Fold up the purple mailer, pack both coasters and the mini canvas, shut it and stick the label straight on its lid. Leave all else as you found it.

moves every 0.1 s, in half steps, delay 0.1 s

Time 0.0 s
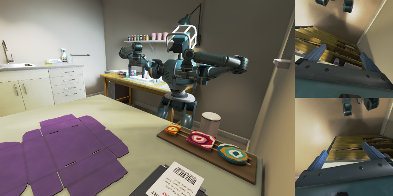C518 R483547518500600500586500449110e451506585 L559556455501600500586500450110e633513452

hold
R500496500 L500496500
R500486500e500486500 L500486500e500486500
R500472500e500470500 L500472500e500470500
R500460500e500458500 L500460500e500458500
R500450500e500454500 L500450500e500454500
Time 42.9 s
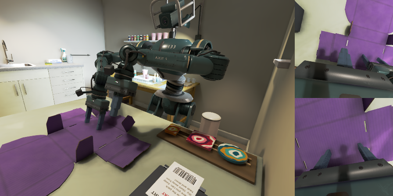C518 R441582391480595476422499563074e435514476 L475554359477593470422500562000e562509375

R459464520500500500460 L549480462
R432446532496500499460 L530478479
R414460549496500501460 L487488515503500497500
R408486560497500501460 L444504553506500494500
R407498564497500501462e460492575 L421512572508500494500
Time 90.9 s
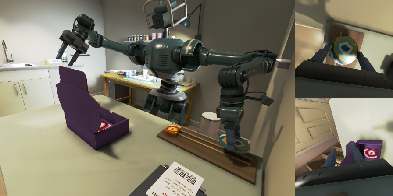C518 R406515415463582456553557563046e412485511 L574566348518597484433500426088e623505402

L394470532500538500500
L382492536500542500500e448520459
L378500537500544500500e435518455
L378500537500544500500e428520457
L380500538500542500500e421520459
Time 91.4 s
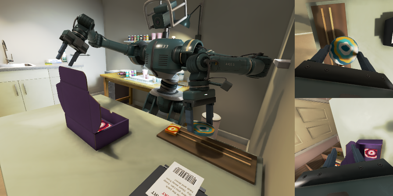C518 R406515415463582456553557563046e412485511 L542560358510597478409500458088e608510392

L380502538500542500500e418516462
L380500538500542500500e412518466
L378498537500542500500e404520472
L378498537500542500500e402514478
L379500539500544500500
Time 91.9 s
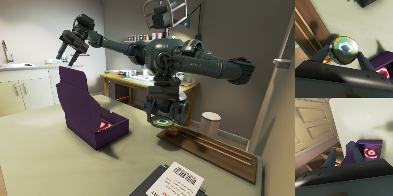C518 R406515415463582456553557563046e412485511 L513560367503597476400501492088e589514384

L379500539499544502500
L379500539499542502500
L380500538499542502500
L379498539500542500500
L379498539500542500500
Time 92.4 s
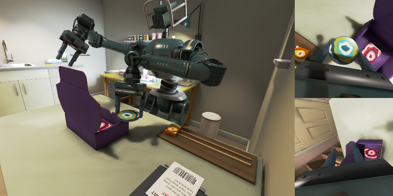C518 R406515415463582456553557563046e412485511 L478560379492597477406501534088e556516384

L379500539499544502500
L382500538499544502500
L389498536499540502500
L428498524499524502500
hold
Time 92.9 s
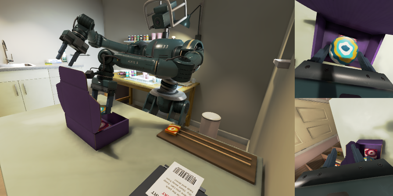C518 R405515415463582456553557563046e412485511 L449561389485597481424501564088e532515392

hold
L503500497502500501500
hold
hold
L500534500
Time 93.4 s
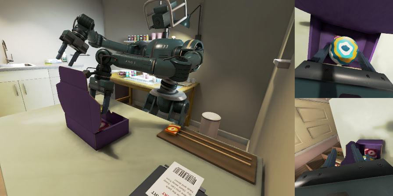C518 R406515415463582456553557563046e412485511 L449561388484597482424500565088e533515392

L500568500e503524503
L500584500
L501574498
L500558500
L500536500498500499512
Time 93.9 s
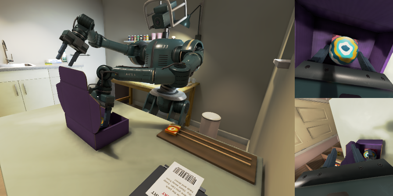C518 R406515415463582456553557563046e412485511 L449578388484597482424500565088e533521393

L500514500
L499504502500500500500
L500500500
L500492500
L500450500
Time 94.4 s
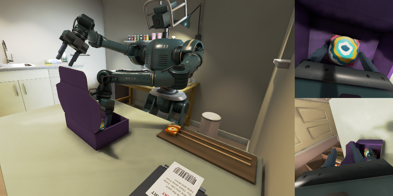C518 R406515415463582456553557563046e412485511 L449580388485597482424500565100e533523394

L504406499500500500476
L530398499500498500500
L559422499
L592460497500496500500
L613486496500494500500
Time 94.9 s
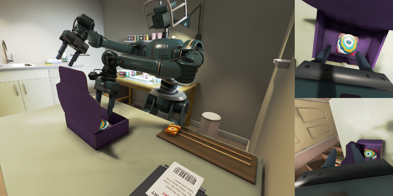C518 R406515415463582456553557563046e412485511 L457560388484597481423500564076e538516389

L623502497
L623504499501496498500
L623506499501494498500e616496488
L623504497501494498500e621490497
L625504498503494499500
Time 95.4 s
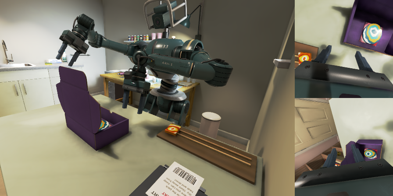C518 R406515415463582456553557563046e412485511 L489560387485597480420500560076e567516382

L625504498503494499500
L623504497501494498500
L623504499501494498500
L623504499501494498500
L614504498
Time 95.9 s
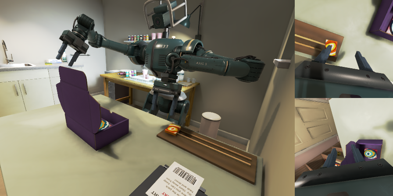C518 R406515415463582456553557563046e412485511 L522561386486597480417500556076e601512388

L572502499500498500500
L526500498
L503500499
hold
L498506499
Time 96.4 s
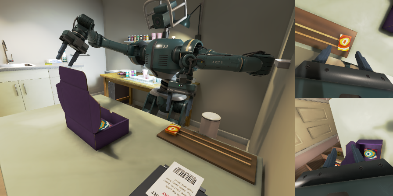C518 R405515415463582456553557563046e412485511 L534561386486597480416500555076e617507397

L491528490
L483554482
L485570482
L491570489
L496554494
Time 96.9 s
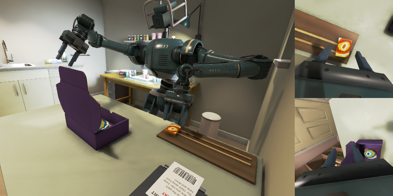C518 R406515415463582456553557563046e412485511 L532573383487597480416500555076e614510395

L498536499500500500469
L498518499
hold
hold
hold
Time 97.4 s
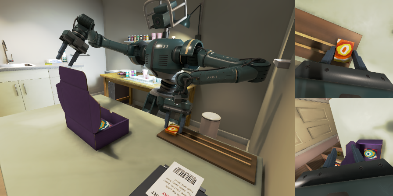C518 R406515415463582456553557563046e412485511 L531579383487597480416500555050e613513395

hold
L500490500
L500446500500500500496
L491402501
L452406505500502500500
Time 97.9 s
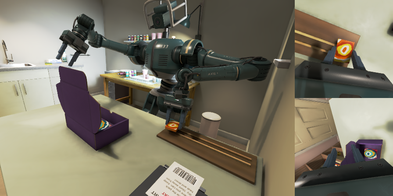C518 R406515415463582456553557563046e412485511 L531572383487597480416500555048e613512395

L409438507500504500500e407506450
L380472506500506500500
L371490507500506500500
L368500510500506500500
L368502508500506500500
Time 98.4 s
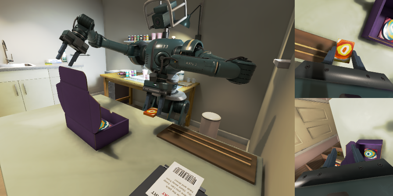C518 R406515415463582456553557563046e412485511 L505560385487597481419500558048e590513384

L368500508499506502500
L368500508499506502500
L368500508499506502500
L368500508499506502500
L369500507499506502500
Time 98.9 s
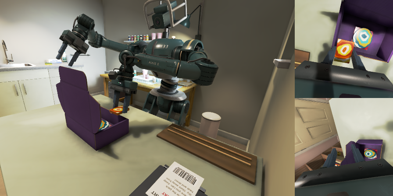C518 R406515415463582456553557563046e412485511 L470560387486597482422500562048e555516384

L378500505499506502500
L423500504
L470502501
hold
hold
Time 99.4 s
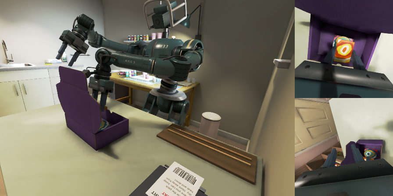C518 R406515415463582456553557563046e412485511 L449560389484597482424500565048e532515392

hold
hold
L503532499
L503564499
L501576498
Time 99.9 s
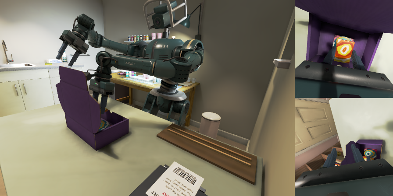C518 R406515415463582456553557563046e412485511 L450567388485597482424500565048e533518392

L498566499
L500550500
L499532502500500500512
L500514500
hold
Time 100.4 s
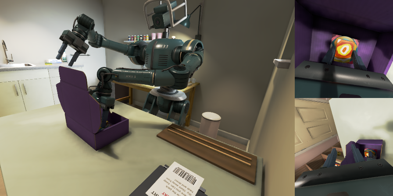C518 R406515415463582456553557563046e412485511 L449578388484597482424500565056e533523394

hold
L500496500
L500456500e501472492
L503414497499500502540
L521404482490504511540
L542426462480510521540
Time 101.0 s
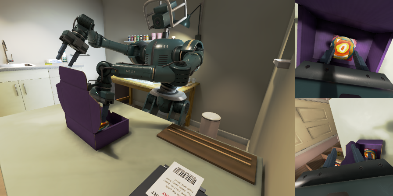C518 R406515415463582456553557563046e412485511 L450569388484597481424500565063e533518392

L565456439471514530538
R504500495 L577478429464514538500
R517498470 L583488429461516542500
R531494441497500501500 L583488429461518542500
R540494425 L583488429461518540500
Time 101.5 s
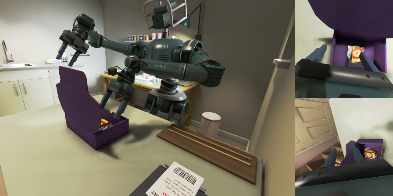C518 R407515413463582456553557563046e413485509 L466558373454580461432498573108e565518383

R541494423497502501500 L579496434464516537500
R540494425 L552526458477510526500
R538494424497500501500e551486431 L523556482490506511500
R538496424e554492434 L503558497497502503500
R536494432497500503500e555496438 L501540498
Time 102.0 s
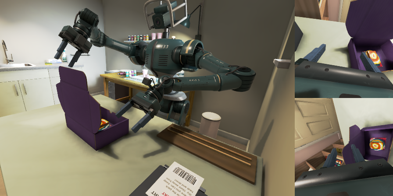C518 R417513392462581455553559561046e424483489 L482562360431553451442500581110e594522387

R525496458 L500520500
hold
R497500497
hold
R499504497500500500488 L503516497
